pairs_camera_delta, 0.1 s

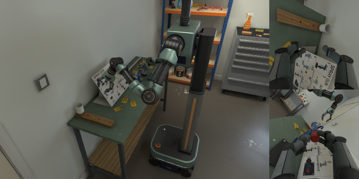R 61 -170 1682, -40 53 -75, -49 -81 -31, 17, tips 0 -17 145, 12 16 147, -12 18 147. L -229 -11 1291, -48 70 53, -86 -51 -10, 45, tips 0 32 145, 12 -31 146, -12 -31 146. Base. Camera 979, -3 -82 -57

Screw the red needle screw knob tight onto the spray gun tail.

R: position x=+0 y=+1 z=-1 rotation rx=-11.2 ry=+15.1 rz=-21.3 grip=-15 thumb thumb_x=+0 thumb_y=+8 thumb_z=-3 index index_x=+0 index_y=-8 index_z=-3 middle middle_x=+0 middle_y=-8 middle_z=-2 | L: position x=+0 y=+0 z=+0 rotation rx=+0.0 ry=+0.0 rz=+0.0 grip=+1 thumb thumb_x=+0 thumb_y=+0 thumb_z=+0 index index_x=+0 index_y=+0 index_z=+0 middle middle_x=+0 middle_y=+0 middle_z=+0 | base forward=+0 left=+0 turn_left=+0.0
